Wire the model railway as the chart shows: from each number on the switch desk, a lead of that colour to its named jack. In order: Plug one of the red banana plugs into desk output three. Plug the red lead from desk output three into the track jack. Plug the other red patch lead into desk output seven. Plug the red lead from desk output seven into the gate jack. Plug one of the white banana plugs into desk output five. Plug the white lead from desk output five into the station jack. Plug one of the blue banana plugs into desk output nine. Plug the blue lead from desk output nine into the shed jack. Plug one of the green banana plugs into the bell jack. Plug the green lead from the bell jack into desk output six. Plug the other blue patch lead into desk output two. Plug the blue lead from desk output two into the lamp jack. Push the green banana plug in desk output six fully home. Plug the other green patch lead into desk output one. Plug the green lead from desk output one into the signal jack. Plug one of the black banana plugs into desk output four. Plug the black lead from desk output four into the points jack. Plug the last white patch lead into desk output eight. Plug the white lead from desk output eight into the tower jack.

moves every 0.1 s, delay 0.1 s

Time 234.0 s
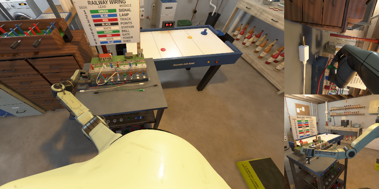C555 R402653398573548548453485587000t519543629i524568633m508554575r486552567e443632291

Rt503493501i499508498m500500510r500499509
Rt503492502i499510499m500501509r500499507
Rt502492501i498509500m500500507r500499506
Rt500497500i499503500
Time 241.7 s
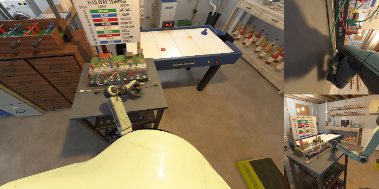C555 R499666370580560493509500600000t522543628i524569630m508552585r487548576e488661272

Rm500500496r500501497
R500502499499499502500
R501497499498498507500m500500497r500501497
R500490500498496512500
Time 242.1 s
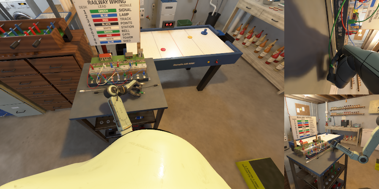C555 R499666370579561493509500600000t522543628i525569631m508552579r487549571e488661272

R491480501499495514500m500501498r500501497
R479475500499495515500
R468474500499495515500
R460475501499495514500m500501499r500501499
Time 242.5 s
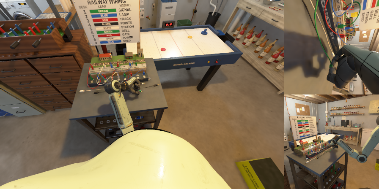C555 R494659370566575497501503600000t522543628i525568631m508553577r486550568e487660276

R456476501499495515500
R455477501500495515500
R455478501500495515500
R455479500499494515500
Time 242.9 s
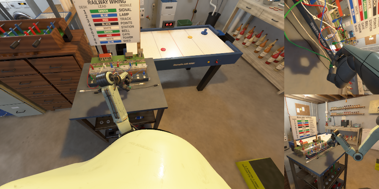C555 R475649371548588501492503600000t522543628i525568631m508554576r486551567e481655285

R455478501499494515500
R455478502499494515500
R455479504498494515500
R455480508498494515500
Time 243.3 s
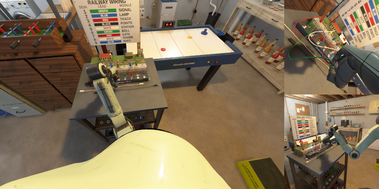C555 R454640372528596504482501598000t522543628i525568631m508554576r486551567e474649292

R457482516497494515500
R460484524496494514500
R466487532495493514500
R471491539495493515500
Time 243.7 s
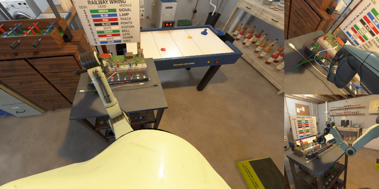C555 R434632378507600501473501596000t522543628i525568631m508554576r486551567e469640302

R477494545495494516500
R481496547495495515500
R485498545495496514500
R487499541495496513500
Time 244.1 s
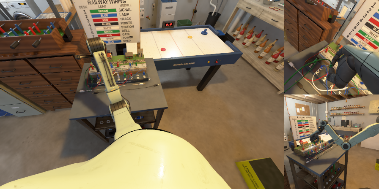C555 R421629396487599491463504593000t522543628i525568631m508554576r486551567e470628316

R489501537496496512500
R491503533497497511500
R491505530498498510500
R491507527498498509500
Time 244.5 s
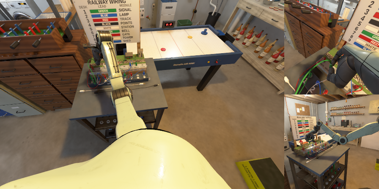C555 R415629412472594481456505590000t522543628i525568631m508554576r486551567e473615326

R493514521498498509500
R496521516498499509500
R497525514497498510500
R498526510497497512500
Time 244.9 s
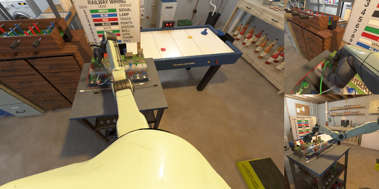C555 R412635422461589476452503588000t522543628i525568631m508554576r486551567e476607331

R501526504497497513500
R502518501498499509500
R502507501500500504500
Rt503520489
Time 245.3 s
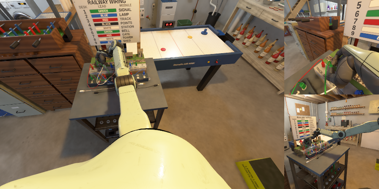C555 R410644424449580469447499585000t522543628i525568631m508554576r486551567e479603334

R500501500t502516492i502484490m500500499r500501500
Rt502511495i502487493m500501498r500501499
R500502500t501509496i500489494m500500499
R500504499
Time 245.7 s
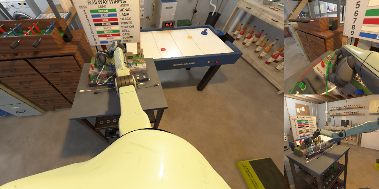C555 R411644424448580470447498585000t522543628i528568631m508554575r486552567e480603334

R499505498r500500501
R499505499
R500505500
R501506500
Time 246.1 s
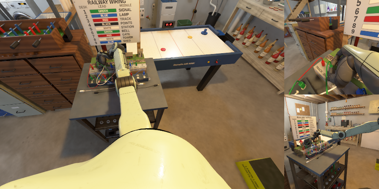C555 R410646424448580470448498585000t521543628i524568631m508554575r486552567e480604334

R501506500t502512495i502487493m500500501
Rt502514493i503485491
Rt503516492i504484490
Rt503518491i504482489
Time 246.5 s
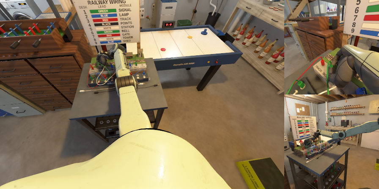C555 R410647424448580470448498585000t522543628i524568631m508554575r486552567e480604334

Rt503520489i504480487
Rt504521488i505479486
R499503499
R499505499
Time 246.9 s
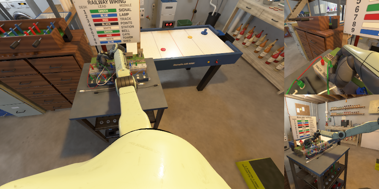C555 R410648424448580470448498585000t522543628i524568631m508554575r486552567e480604334

R499507499
R499510499
R499513499
R499515498
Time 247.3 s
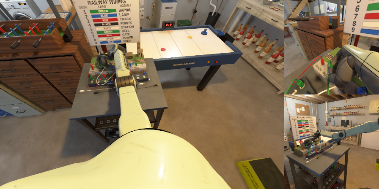C555 R410649424448580470448497585000t522543628i524568631m508554575r486552567e479603334

R498516498
R497514498
R497515498
hold
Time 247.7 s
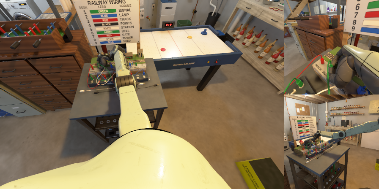C555 R410650425448580471448497585000t522542628i524568631m508554575r486552567e479603335

hold
R499508499
R500502499
R500499499
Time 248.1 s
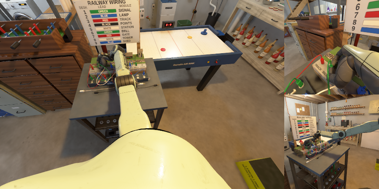C555 R410650425448580471448497585000t522542628i524568631m508554575r486552567e479603335

R500497499
hold
Rt503519490i504481488
Rt503521488i504479486
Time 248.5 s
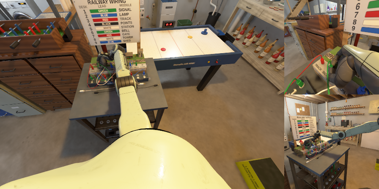C555 R410650423448580470448498585000t522543628i524568631m508554575r486552567e480604334

hold
Ri504479486
R500502500
R500506500
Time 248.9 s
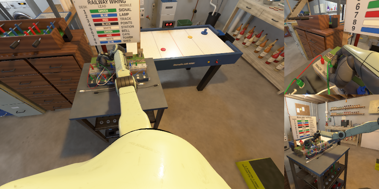C555 R410650423448580470448498585000t521543628i525568632m508554575r486552567e480604334

Rt503515492i503486490m500499503r500498503
Rt502503498i501498496m500498509r500498506
Rt501494500i499508499m500499508r500497509
Rt500492502i498509500m500499509r500499507
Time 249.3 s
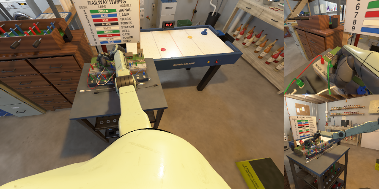C555 R410650424448580470448498585000t522543628i525569631m508553579r486550570e479603334

Rt500492502i498509501m500500507r500499506
Rt500496500i499503500r500500503
Rt500500499r500500503
R501500500499501500500t500501500i500499500r500500503
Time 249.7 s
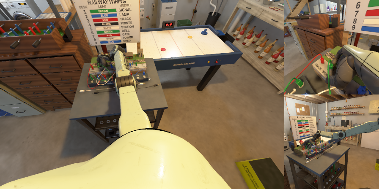C555 R410651424448580470448498585012t522535629i523578630m508552590r487549578e480603334

R505493502500504499500
R510484504500507498500
R511476500500508499500r500500499
R510472495500507499500
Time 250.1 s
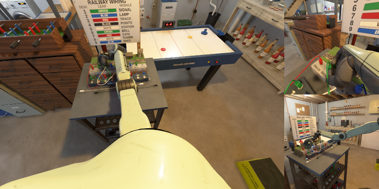C555 R413648425448581473453499588011t522535629i523578631m508552590r486549581e481609332

R508473492500506499500
R506476487500505499500
R505481480499505499500
R505483475499505499500
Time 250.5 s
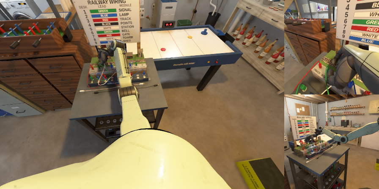C555 R416636421446582480463499593010t522536629i523577631m508552590r486549580e482618327

R505487471500505499500
R504495466500505498500
R503501463499506498500
R503507459499507498500
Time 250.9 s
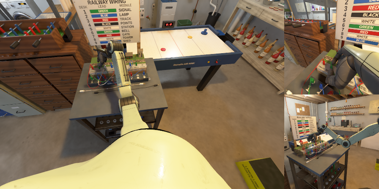C555 R419631409446583485472499596010t522536629i523577631m508552590r487548580e481630318

R504514455499508498500
R503521453499508498500
R503527455499508498500
R502532459499508498500
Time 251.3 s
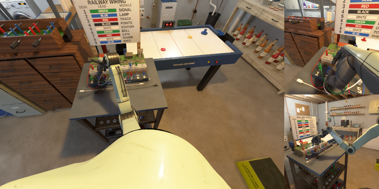C555 R421636390447584493485499599010t522536629i523577631m508552590r486548580e481645302

R502537463499509498500
R501539472499509497500
R500538481500508497500
R500526490500506499500
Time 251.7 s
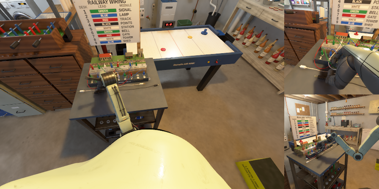C555 R422651375449586500500500600010t522536629i523577631m508552590r487548580e484657282

hold
hold
hold
R500493500499496494500t500499500i500501500
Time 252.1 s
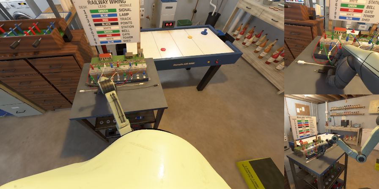C555 R422658372450586503505500600010t522536629i523578631m508552590r487548580e485659276

R499485500499493489500t500495500i500505500
R498479501499492487500t500491502i499508500
R497478500498491487500t500490502i499510500
R493482499498491487500t499490503i498510503
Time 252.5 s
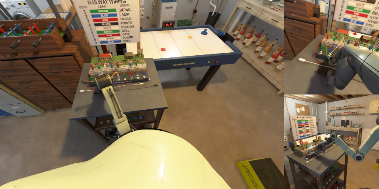C555 R422653372462592498497501600018t522531629i523582631m508552590r487548580e480655284

R490491498498492487500t497490507i498507507
R491503498499492487500t496490513i498510514
R494510499499492488500t498491514i498510516
R497508500499495493500t501490510i500507510
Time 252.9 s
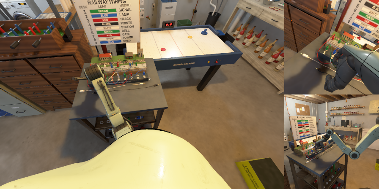C555 R420649371481598492484505599038t519517639i520595640m508552590r487548580e473649291

Rt503490505i500509504
hold
Rt501495500
Rt499497500
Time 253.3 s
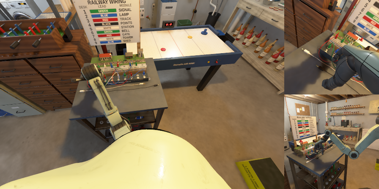C555 R419651371488599490480507598055t521506649i520607650m508552590r486548580e471648292

Rt498499500
hold
hold
hold
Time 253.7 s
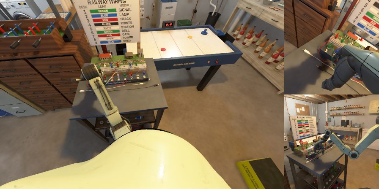C555 R419651371488599490480507598059t520503649i519609650m508552590r487548580e471648292

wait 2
Rt500502500i500499500
Rt500505500i500496500
Rt500508499i500493499
Rt500509495i500490493
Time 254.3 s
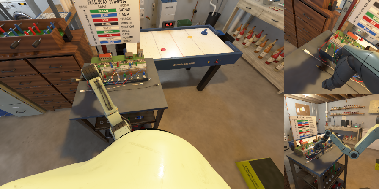C555 R419651371488599490480507598056t520505649i519608650m508552590r487548580e471648292

Rt501510488i501490488
Rt502510483i502491484
Rt501506487i502492487
Rt501506492i502492493
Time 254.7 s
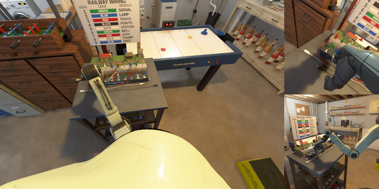C555 R419651371488599490480507598035t521519637i521593637m508552590r487548580e471648292

Rt500507497i501491498
Rt500510498i501490500
Rt500508499i500495500
Ri501495500
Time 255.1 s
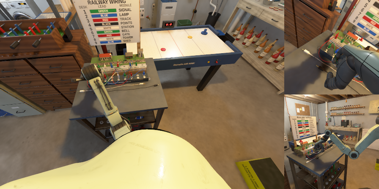C555 R419651371488599490480507598020t522528629i523581631m508552590r487548580e471648292

Rt501505500i501496500
Rt501498499i501496498m500500499r500500499
Rt500497500i500499500
Rt499500500
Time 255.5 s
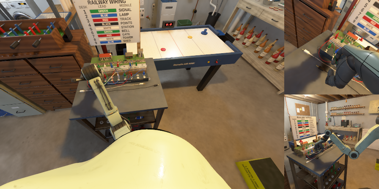C555 R419651371488599490480507598011t522534629i524576630m508552590r487549580e471648292

Rt500503501
Rt500505500m500500501r500500501
Rt501504498i501495498m500500499r500500499
Rt501510496i502489495m500500497r500500497
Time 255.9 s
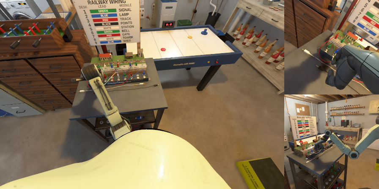C555 R419651371488599490480507598011t522535629i524576631m508552589r487548579e471648292

R497503499500501503500t500500501i500501500m500500501r500500501
R489512498501504509500t500498502i499505502m500500502r500500502
R482522497501506515500r500500502
R478531496501507517500
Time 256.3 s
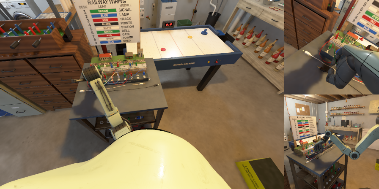C555 R417653371481598491483506598006t523538628i524574630m508552589r487548580e472650290

R480533497501508517500
R487528497501507517500
R497520498501506515500
R508511501501504509500
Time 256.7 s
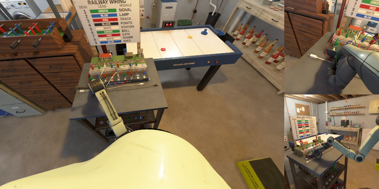C555 R407666370457590495492502600008t523537629i524576630m508552590r487548580e479657279

R514505502
R513504502
R510503502
Rt499500500
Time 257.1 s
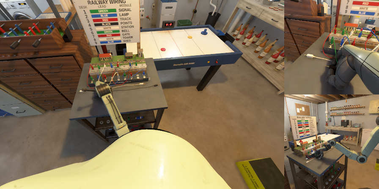C555 R410668370450587498496500600008t523537629i524576630m508553590r487548580e483660275

Rt498500500m499500500
Rt498501500i500499500
Rt499504500i500496500
Ri500495500
Ri500495500m501500500
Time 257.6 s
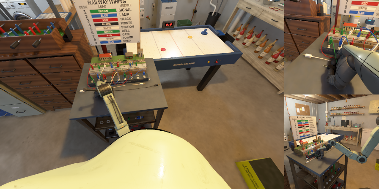C555 R412669371450586498496500600006t523538628i524574630m507553590r487548580e484660275

Rt500502500i501495500
Rt499502500i500495500
Rt499499500i500498499
Rt501509496i502491495m500500497r500500498
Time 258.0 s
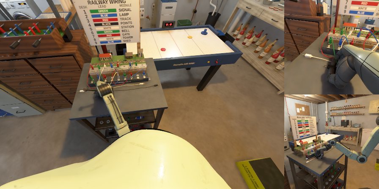C555 R412668371450586498496500600001t523541628i524569631m508553590r487548580e484660275

Rt502517491i504484490m500499496r500500496
Rt502520489i504481488m500500496
R501502499500500499500m500500496r500500496
R501499497502499494500m500500496r500500497
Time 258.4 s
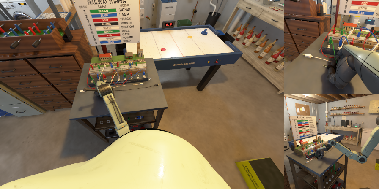C555 R412669371450586498496500600000t523542628i524568630m508552587r486549577e484660275

R500496495505498487500i504480488m500500496r500500497
R500490494506497483500t502519490i504481489m500500496r500501497
R501483495506497482500t502515492i503484491m500500496r500501497
R502476497506497482500t501514493i503486492m500500496r500501497
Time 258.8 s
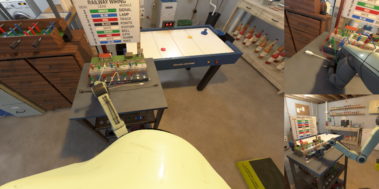C555 R413667369465594502492495600000t523542628i525568631m508553581r486549572e481659275

R503471499506497483500t502516492i504484491m500500497r500501497
R504466503506497483500t502518491i503482489m500501497r500501497
R505464507506497482500t502520489i503480487r500501498
R507465511506497482500t503521488i505479486r500501499
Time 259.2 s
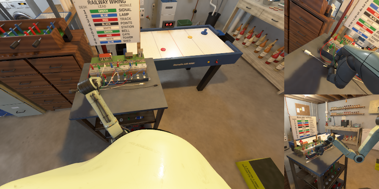C555 R416655369491599510486488598000t522542628i524568631m508553577r486550568e472654281

R508467514506497482500
R510470518506497482500t503519490i504481488
R511472520506497482500t503521488i504479486
R512477523506497482500
